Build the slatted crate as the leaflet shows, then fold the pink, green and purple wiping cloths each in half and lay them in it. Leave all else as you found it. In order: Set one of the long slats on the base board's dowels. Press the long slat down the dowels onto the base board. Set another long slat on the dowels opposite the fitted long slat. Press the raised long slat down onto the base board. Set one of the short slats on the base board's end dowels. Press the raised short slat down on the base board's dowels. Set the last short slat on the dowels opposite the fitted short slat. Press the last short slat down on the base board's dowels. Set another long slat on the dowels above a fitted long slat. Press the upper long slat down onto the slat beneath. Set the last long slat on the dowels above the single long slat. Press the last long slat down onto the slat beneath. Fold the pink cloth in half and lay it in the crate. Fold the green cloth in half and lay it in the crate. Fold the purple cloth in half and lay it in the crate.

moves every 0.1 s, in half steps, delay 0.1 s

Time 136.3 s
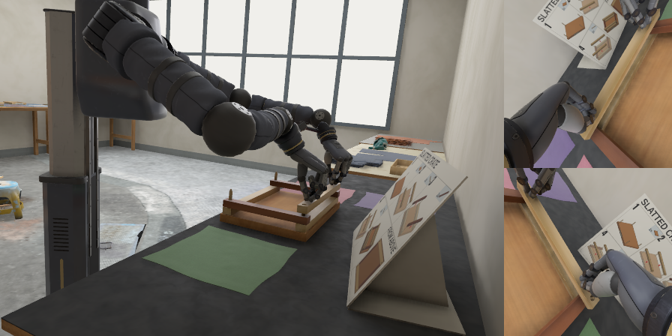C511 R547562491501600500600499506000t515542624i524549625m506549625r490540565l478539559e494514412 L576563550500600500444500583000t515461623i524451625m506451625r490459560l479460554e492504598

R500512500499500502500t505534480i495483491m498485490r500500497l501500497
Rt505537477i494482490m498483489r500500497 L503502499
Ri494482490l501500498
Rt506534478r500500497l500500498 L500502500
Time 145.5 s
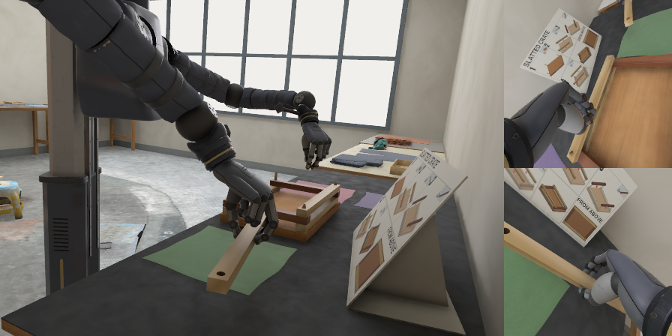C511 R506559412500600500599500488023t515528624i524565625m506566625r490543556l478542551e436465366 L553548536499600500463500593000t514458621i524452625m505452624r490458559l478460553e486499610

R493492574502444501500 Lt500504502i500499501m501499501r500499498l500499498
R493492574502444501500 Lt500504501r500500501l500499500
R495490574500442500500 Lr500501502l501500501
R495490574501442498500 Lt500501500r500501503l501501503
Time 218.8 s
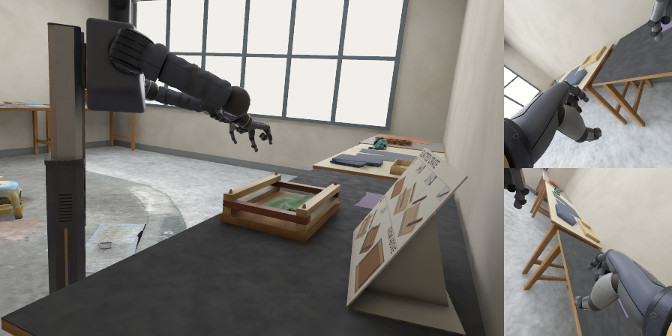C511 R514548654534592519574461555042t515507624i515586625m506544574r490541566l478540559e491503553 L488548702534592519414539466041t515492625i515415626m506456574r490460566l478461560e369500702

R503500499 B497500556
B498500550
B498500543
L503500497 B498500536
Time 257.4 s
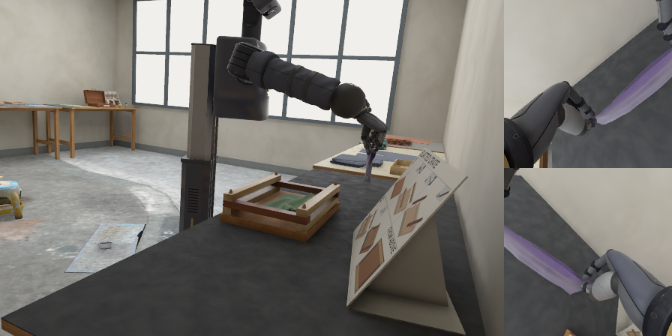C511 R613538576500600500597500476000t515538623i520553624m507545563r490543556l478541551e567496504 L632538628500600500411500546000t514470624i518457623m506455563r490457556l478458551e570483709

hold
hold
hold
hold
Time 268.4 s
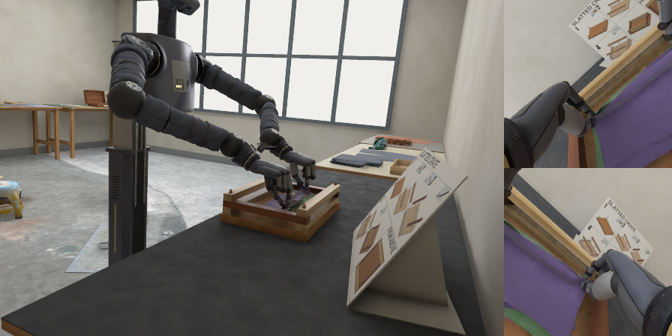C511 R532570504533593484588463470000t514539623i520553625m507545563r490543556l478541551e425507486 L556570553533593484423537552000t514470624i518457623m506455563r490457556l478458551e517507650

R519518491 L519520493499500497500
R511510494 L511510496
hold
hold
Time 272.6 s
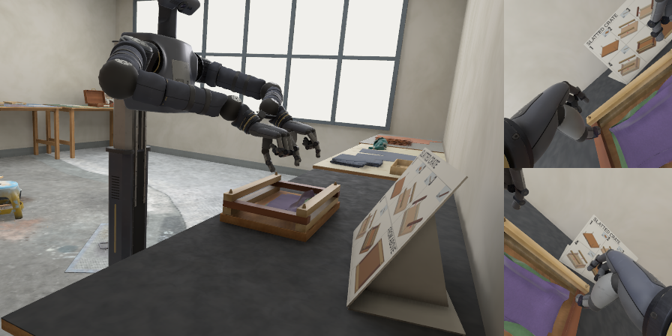C511 R526541507531594485589465469039t515510624i515584625m507544574r490541566l479539560e420493480 L550541556531594484422535552039t515490625i515417625m507456575r490460566l478461559e523492656

R435460532504500511500 L434460529506500511500
R437460533506500511500 L434460529506500511500
R437460533506500511500 L436460530507500510500
R438462531504500511500e476474494 L437462528507500510500
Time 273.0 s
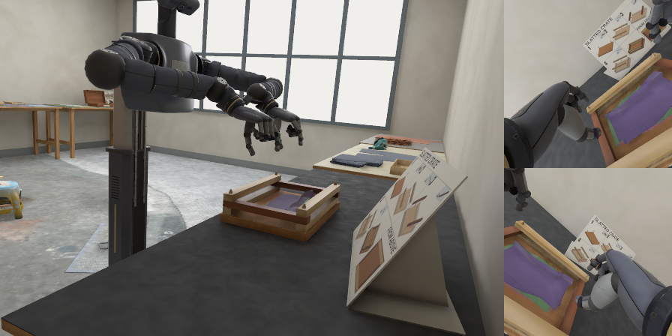C511 R513533514525596488591472468040t515509624i515584625m507544574r490540566l479539560e415489478 L537534562525596487420528553040t515491625i515416626m507456575r490460566l478461559e524488659

R441466528504500511500e480474495 L440464526506500511500
R457472522505500509500e486480496 L455472521
R474482514 L474484514502500505500
R489494506501500503500 L489492506
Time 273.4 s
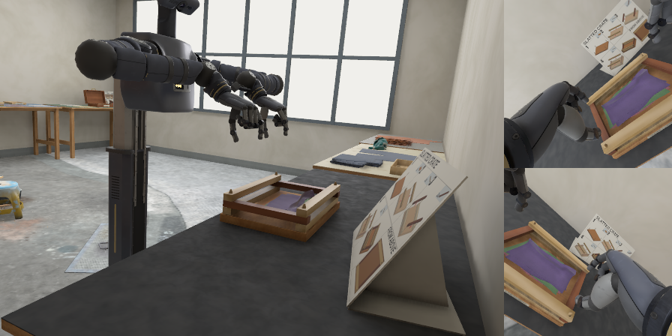C511 R501526520519598491592479468040t515509624i515584625m507544574r490540566l479539560e409484477 L525527568519598490418521554040t515491625i515416626m507456575r490460566l478461559e525484661

hold
hold
R500498500
R500500500t500505500i500496500
R504508500500496504500t500513500i500488500
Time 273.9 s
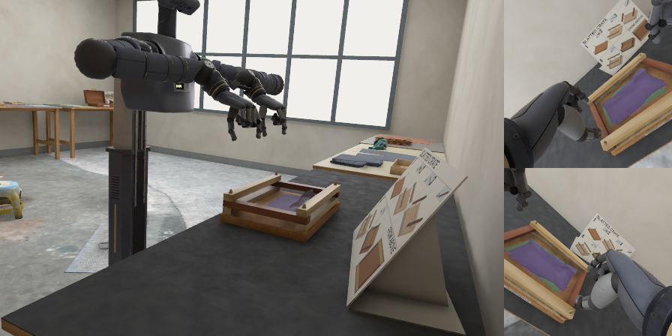C511 R501526520518598491592480467040t515509624i515584625m507544574r490541566l479539560e409483477 L524526568518598491418520554040t515491625i515416626m507456575r490460566l478461559e525483661

R511518496502494510500
R519532493504488515500t500511500i500488500
R524544491504484521500t500509500i500487500
R526548492503482523500t500508500i501487500
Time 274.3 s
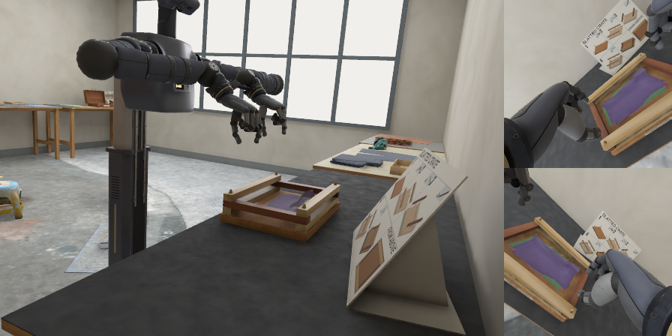C511 R503530519512599493595487472022t515522624i515572626m507544574r490541566l479539560e411484477 L524526568518598491418520554040t515491625i515416626m507456575r490460566l478461559e525483661

R527548493505482522500t500509500i501488500
R526548490505482522500t500510500i501493500
R526548490503482523500t500503499i500494498
R526550490503482523500t501516495i503481493m500500497r500500498l500500498
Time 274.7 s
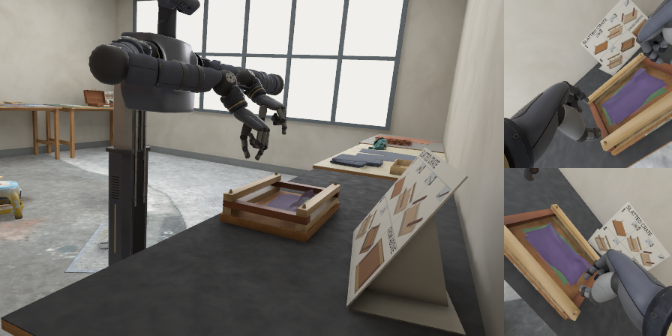C511 R508541517494600497599505486004t515532624i516558626m507544574r490540566l479539560e418486478 L524526568518598491418520554040t515491625i515416626m507456575r490460566l478461559e525483661

R526550490504482524500t500502500i500499500m499500500r500500501l500501500e547504513
R523552493504484521500t501512496i502490496m500500499r500500499l500500499e550506516
R520554496503484519500t502514495i503488494m500500497r500500497l501500497e545516518
R512552499502488514500t500497501i499505501m500500501r500500501l500500501
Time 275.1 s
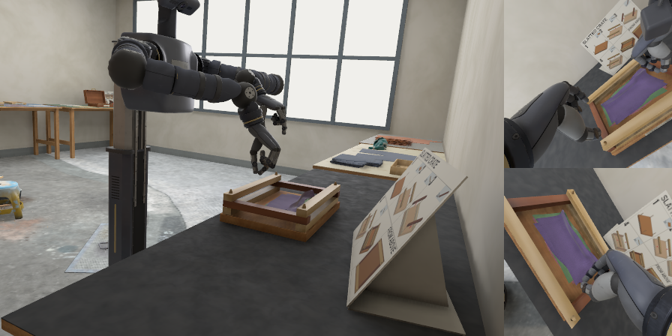C511 R513553515477597498597523499000t515538623i517551624m506543573r490540566l479539559e429488481 L524526568518598491418520554040t515491625i515416626m507456575r490460566l478461559e525484661

R503548499501494507500t500498501i498503501m499500500r499500500l501500500
R495548502500498504500i494503501m500500499r500500499l500501500
R492546503t500503499i498496499l500500498
R491542505t500499501i499504501m500500502r500500502l500500501
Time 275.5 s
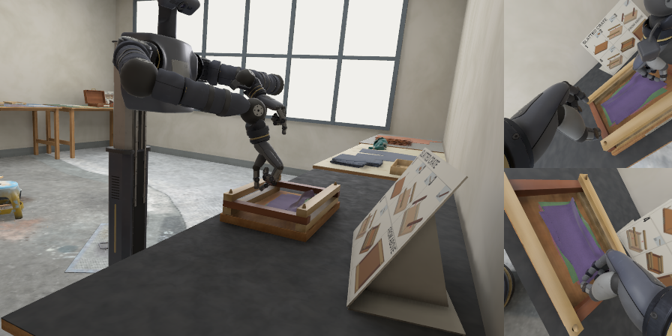C511 R514564515469595498595531506000t515538623i517553624m506544572r490540564l479539558e433493484 L524526568518598491418520554040t515491625i515416626m507456575r490460566l478461559e525484661

R491536505m500500502r500500502
R491534505m500500502
R492530503m500500501r500500501l500500501
R495524502
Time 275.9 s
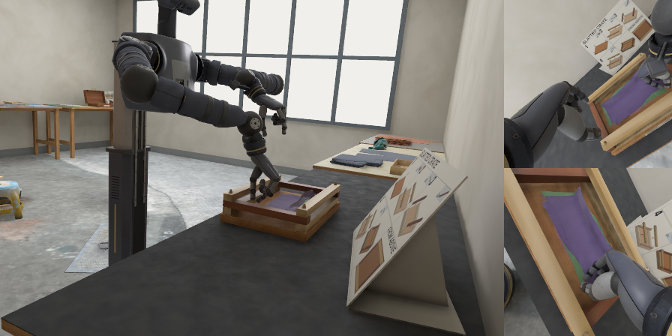C511 R512574516469595498595531506000t515537624i516557625m506544573r490540565l479539559e433497485 L524526568518598491418520554040t515491625i515416626m507456575r490460566l478461559e525484661

R497518501
R499516502
R502514501
R507508494
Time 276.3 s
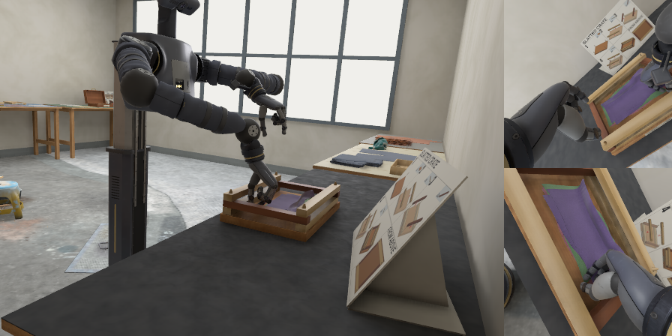C511 R511578516469595498595531505000t515537624i516556625m506543574r490540566l479539560e433499486 L524526568518598491418520554040t515491625i515416626m507456575r490460566l478461559e525484661

R511504490i499502501
R515502487
R519500487i499505501
R519500487i499506501
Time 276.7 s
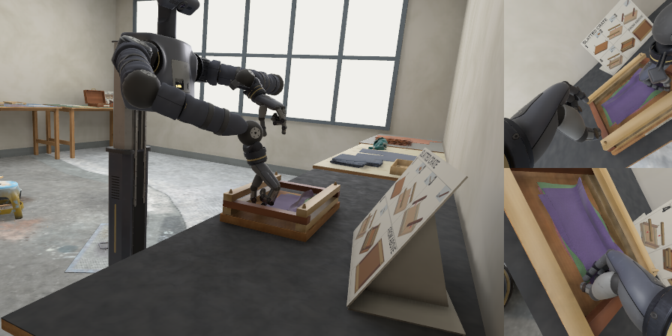C511 R514578514469595498595531506000t515537624i517553625m506543574r490540566l479539560e435499487 L524526568518598491418520554040t515491625i515416626m507456575r490460566l478461559e525484661

R517498488i499506502
R508488493i499506502
R501478498i499505502
R497468501i500501500e497480492
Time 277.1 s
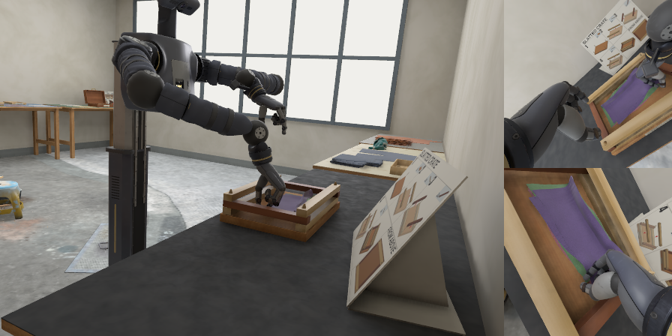C511 R517576512469595498595531505000t515537624i516559626m506544574r490540566l479539560e436498487 L524526568518598491418520554040t515491625i515416626m507456575r490460566l478461559e525484661

R497460501i500498499
R499444502
R497432503
R497440503
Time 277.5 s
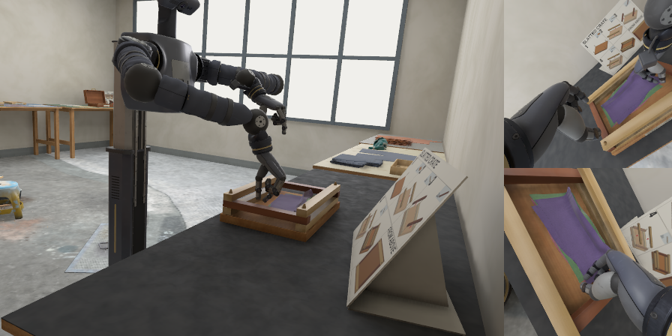C511 R516568512469595498595531505000t515537624i516557625m506544574r490540566l479539560e435494485 L524526568518598491418520554040t515491625i515416626m507456575r490460566l478461559e525484661

R497460501
R500480500
hold
hold
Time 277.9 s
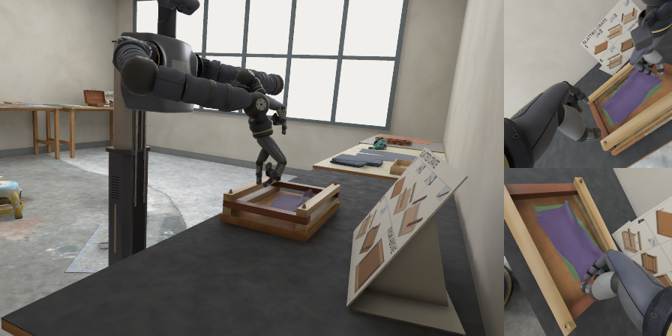C511 R516558513469595498595531505000t515537624i516557625m506544574r490540566l479539560e434491484 L524526568518598491418520554040t515491625i515416626m507456575r490460566l478461559e525484661

hold
R499488502t500495500i500505500
R499472502t500487500i499513500
R497452501499502497500t500479500i499521500
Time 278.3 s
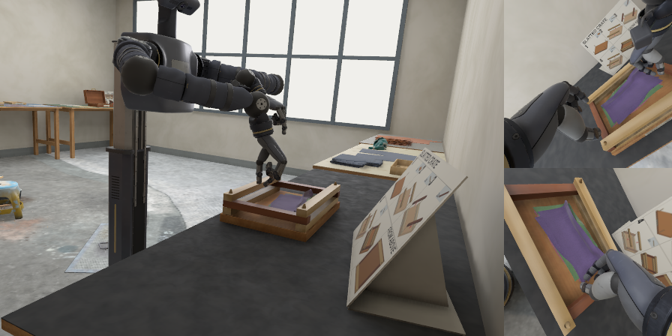C511 R516557513469595498595531505000t515536624i516558625m506544574r490540566l479539560e434491484 L524526568518598491418520554040t515491625i515416626m507456575r490460566l478461559e525484661

R492438503500504496500t499482500i499518500
R481434507499512488500t500488500e468472483
R473440512498518484500t500495500e458472481
R467450514498520479500
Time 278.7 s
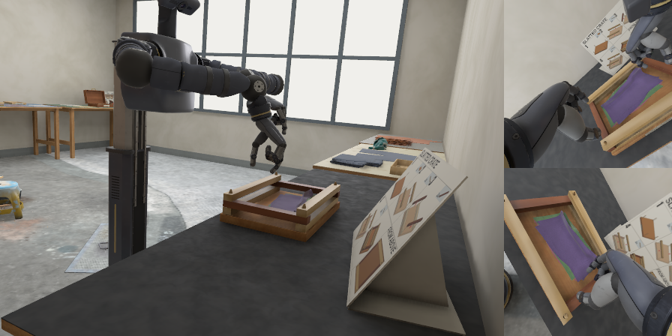C511 R514545514474596499596526501030t515516624i515578625m506544574r490540566l479539560e430486481 L524526568518598491418520554040t515491625i515416626m507456575r490460566l478461559e525484661

R467458514498522479500
R467462514498522479500
R467462514498522479500
R467462516497522481500
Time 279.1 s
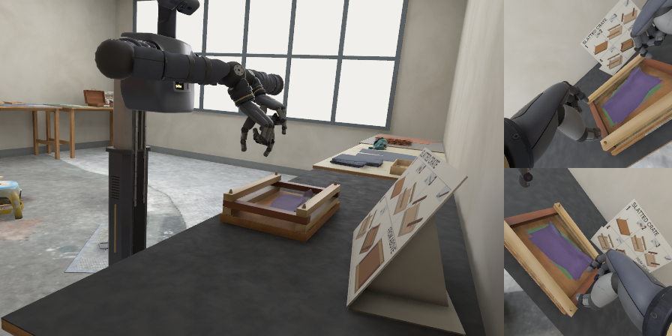C511 R507534517492600500598508482033t515514624i515579625m506544574r490540566l479539560e417482478 L524526568518598491418520554040t515491625i515416626m507456575r490460566l478461559e525484661

R469464515497522481500
R477472512498516486500
R484482506500510491500
R494492504500506496500
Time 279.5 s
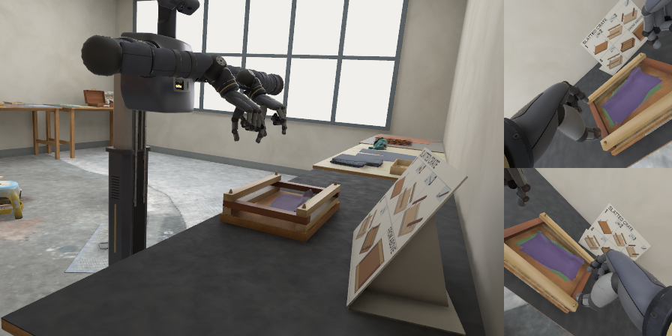C511 R501527520504600498595495469033t515514624i515579625m506544574r490540566l479539560e412481477 L524526568518598491418520554040t515491625i515416626m507456575r490460566l478461559e525484661

R497498501
R500500500
hold
hold
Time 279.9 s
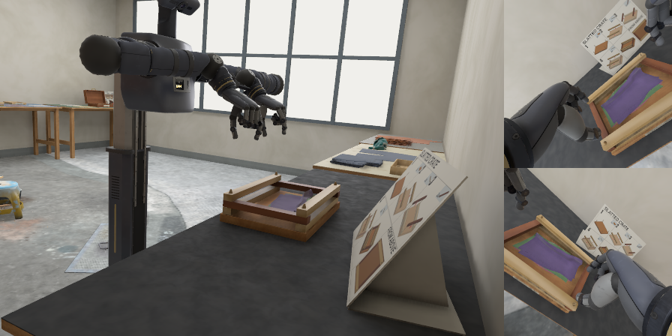C511 R501526520505600498594494467033t515514624i515579625m506544574r490540566l479539560e412481477 L524526568518598491418520554040t515491625i515416626m507456575r490460566l478461559e525484661

hold
hold
hold
hold
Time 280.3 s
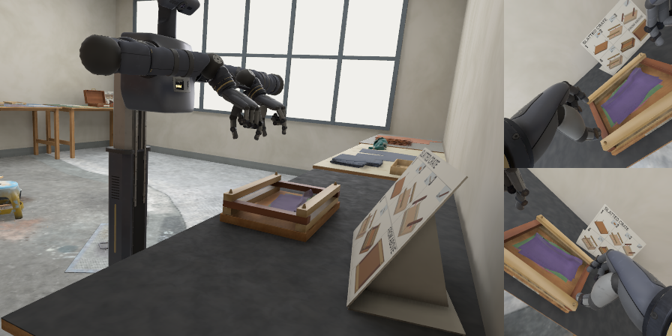C511 R501526520505600498594494467033t515514624i515579625m506544574r490540566l479539560e412481477 L524526568518598491418520554040t515491625i515416626m507456575r490460566l478461559e525484661

hold
hold
hold
hold
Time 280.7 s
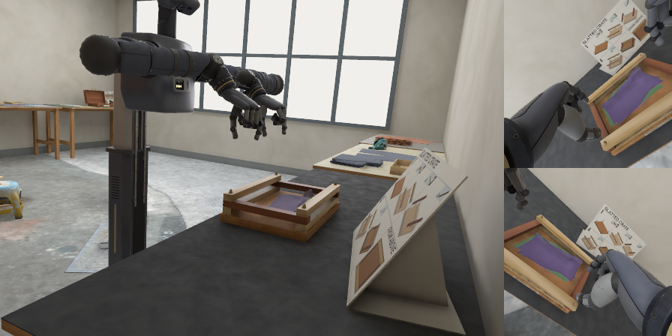C511 R501526520505600498594494467033t515514624i515579625m506544574r490540566l479539560e412481477 L524526568518598491418520554040t515491625i515416626m507456575r490460566l478461559e525484661

done
